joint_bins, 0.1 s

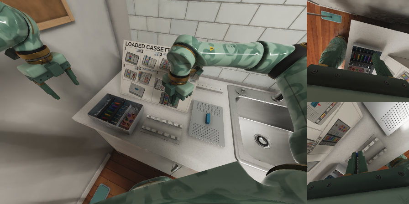R joints 98 44 -88 121 -125 113 105, 396 -164 127, 0 -1 -100, -90 -43 1, 5. L joints 100 45 -80 93 139 -130 -30, 509 253 191, 0 1 -100, 82 -57 -1, 78. Torso joints 346. Base. Head -13 50. Camera 138 -17 468, 63 -14 -77, -22 -97 0

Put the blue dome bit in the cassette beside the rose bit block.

126 110 126 119 127 126 124 1 128 128 128 128 128 128 128 182 128 128 128 128 128 128
